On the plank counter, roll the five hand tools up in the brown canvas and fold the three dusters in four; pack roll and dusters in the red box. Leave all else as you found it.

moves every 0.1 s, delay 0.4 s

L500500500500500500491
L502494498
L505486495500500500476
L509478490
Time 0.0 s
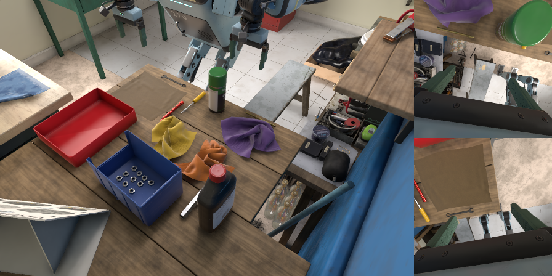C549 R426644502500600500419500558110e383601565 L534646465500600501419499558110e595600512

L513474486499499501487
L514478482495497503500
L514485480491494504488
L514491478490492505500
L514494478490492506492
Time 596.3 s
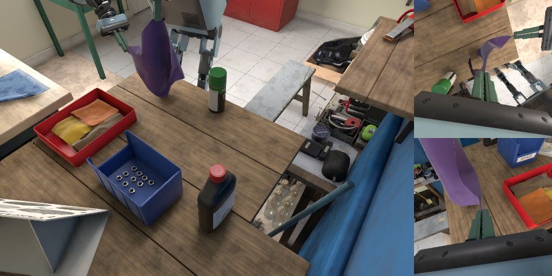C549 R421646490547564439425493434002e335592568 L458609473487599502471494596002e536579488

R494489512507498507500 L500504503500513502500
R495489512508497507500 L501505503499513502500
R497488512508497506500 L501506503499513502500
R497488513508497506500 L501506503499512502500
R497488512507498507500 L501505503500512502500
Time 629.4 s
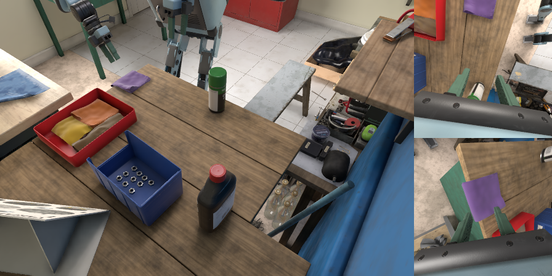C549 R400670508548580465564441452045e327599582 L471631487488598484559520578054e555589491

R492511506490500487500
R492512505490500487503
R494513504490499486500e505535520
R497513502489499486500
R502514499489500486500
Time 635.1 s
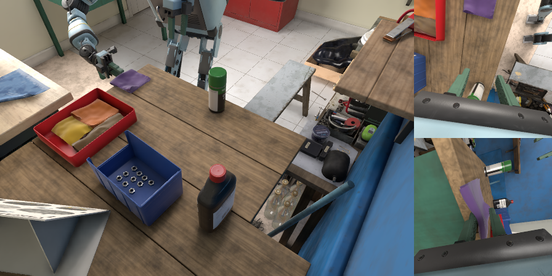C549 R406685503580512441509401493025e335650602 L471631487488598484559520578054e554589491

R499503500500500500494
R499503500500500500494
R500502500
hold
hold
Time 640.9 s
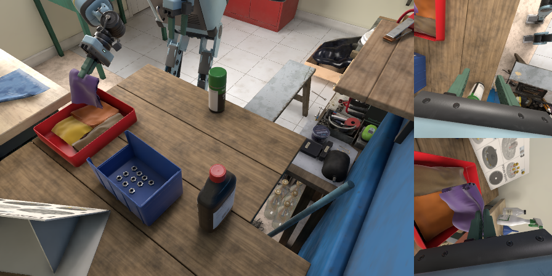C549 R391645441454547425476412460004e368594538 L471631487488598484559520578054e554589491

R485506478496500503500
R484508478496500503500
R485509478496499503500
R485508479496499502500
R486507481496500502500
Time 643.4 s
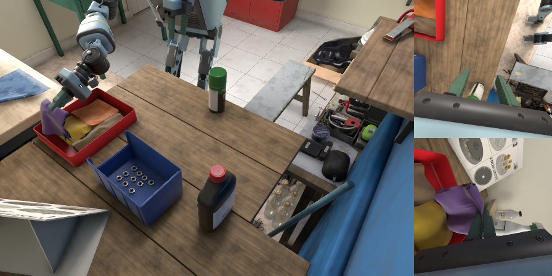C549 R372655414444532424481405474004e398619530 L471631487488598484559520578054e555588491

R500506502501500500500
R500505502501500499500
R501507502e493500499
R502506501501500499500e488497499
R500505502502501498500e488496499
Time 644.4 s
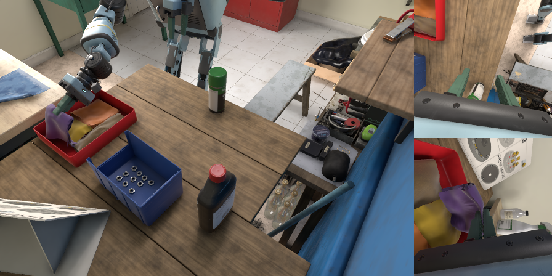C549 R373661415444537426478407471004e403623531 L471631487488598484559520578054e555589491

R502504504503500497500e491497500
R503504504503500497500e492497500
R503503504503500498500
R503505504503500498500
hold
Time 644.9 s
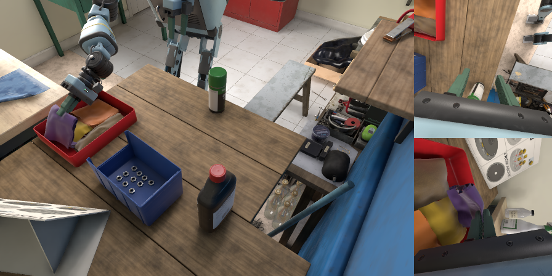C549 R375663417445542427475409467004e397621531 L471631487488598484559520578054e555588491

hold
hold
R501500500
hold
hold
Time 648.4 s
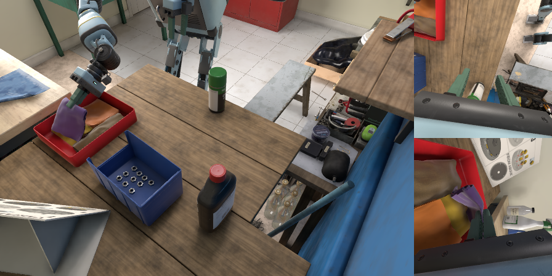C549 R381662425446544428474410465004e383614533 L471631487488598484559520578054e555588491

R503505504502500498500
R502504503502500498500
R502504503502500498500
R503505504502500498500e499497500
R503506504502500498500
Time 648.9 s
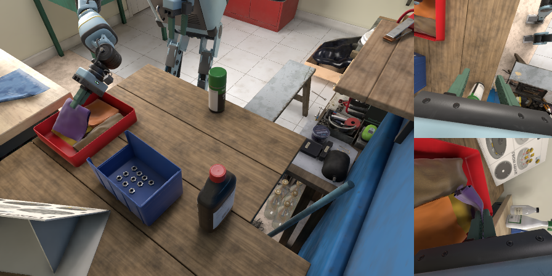C549 R382665427447548430471412462004e381615533 L471631487488598484559520578054e555588491

R503505503503500498500
R502505503503500498500
R502504503503500498500
R502505503503500498500
R503505503503500498500
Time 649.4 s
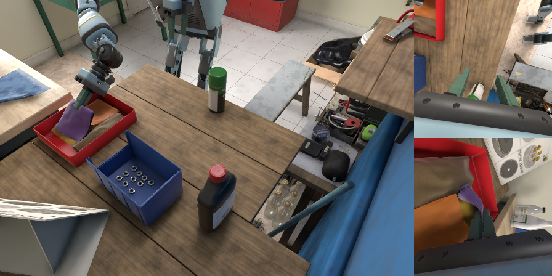C549 R384667429449552431469415459004e381614533 L471631487488598484559520578054e555588491

R503506503503500498500
R503506504503500498500
R502506503502500498500
R501506503503500497500
R502506503503500497500
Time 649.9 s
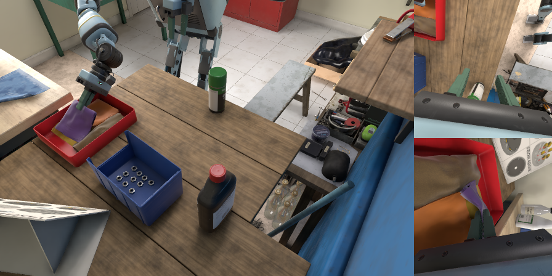C549 R385670431451558434466418454004e380614533 L471631487488598484559520578054e555588491

R502505503503500498500
R503505503503500498500
R502505503503500498500
R502506503503500498500
R502506503503500497500
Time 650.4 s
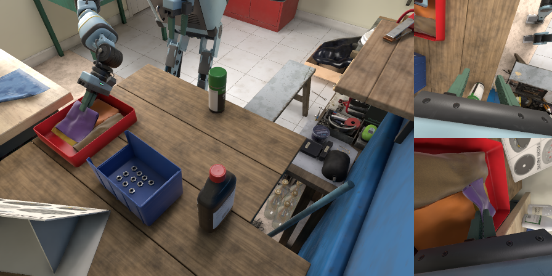C549 R386673432454563437462422450004e380615533 L471631487488598484559520578054e555588491

R502505502503500498500
R501503502502500499500
R501502501501500499500
hold
hold
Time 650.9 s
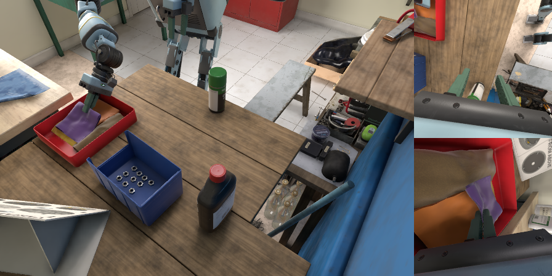C549 R387676434456568441459427446004e380616533 L471631487488598484559520578054e555588491

hold
R500500500500500500510
R500500500500500500506
hold
hold
R500500500500500500505
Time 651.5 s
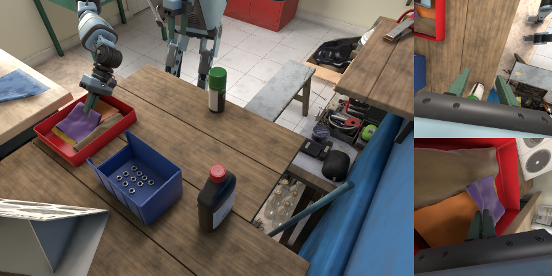C549 R388677434457570442458428444004e380617533 L471631487488598484559520578054e555588491

R501499501
R502497503
R503494505
R504492507
R506490508
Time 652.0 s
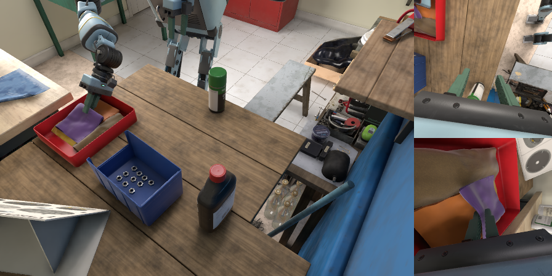C549 R388677434457570442458428444014e380617533 L471631487488598484559520578054e555588491

R507489509
R508488510500500500503e493488501
R507489509
R503494505
hold
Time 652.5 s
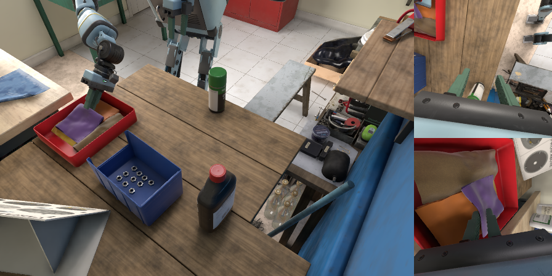C549 R390673437457570442458428444015e377614534 L471631487488598484559520578054e555588491

hold
hold
hold
R504492507501500500508
R508484514501500499521
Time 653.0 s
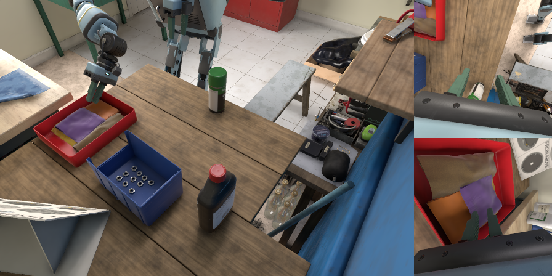C549 R392669441457569442458428444018e375610535 L471631487488598484559520578054e555589491

R511476521501500499500
R513473526502500499519
R513471530503500499500e486479507
R512473532503500498512e486478508
R511476535504500497500e486479509
R510477536505501496512
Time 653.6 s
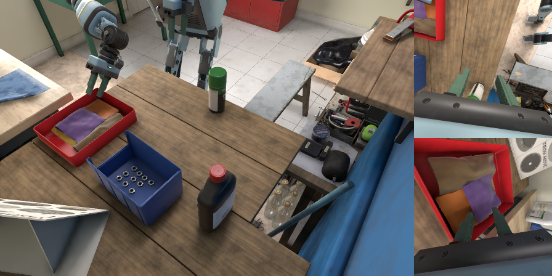C549 R395663446458571443458429444039e371606536 L471631487488598484559520578054e555589491

R509479537506501496500
R510479537506500496508
R509481534506500497500
R507483529505500497504
R506488522504500498500
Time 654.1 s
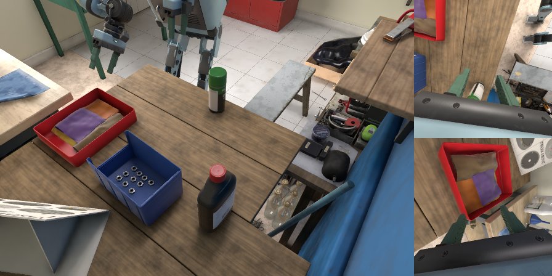C549 R402649464461576447455434440075e364596540 L471631487487598484559520578054e555588491

R504491515
R502496508502500499500
hold
hold
hold
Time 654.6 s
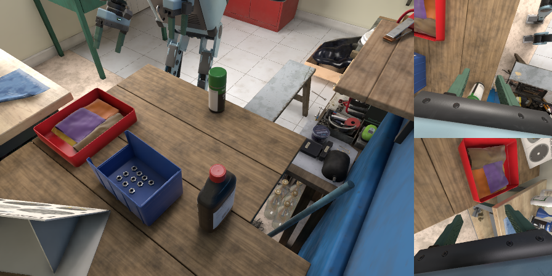C549 R406639480466582454451443434087e358590545 L471631487488598484559520578054e555588491

hold
hold
hold
hold
hold
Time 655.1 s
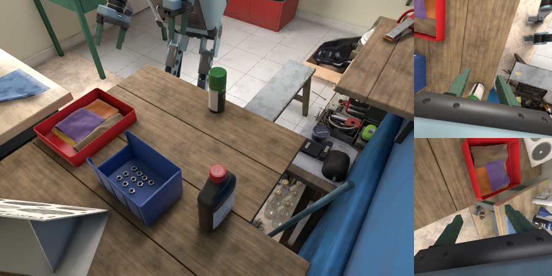C549 R406638482467583455451444433087e358590545 L471631487488598484559520578054e555588491

hold
hold
hold
hold
hold
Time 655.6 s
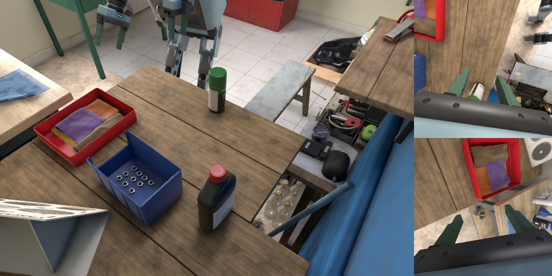C549 R406638482467583455451444433087e358590545 L471631487488598484559520578054e555588491

done
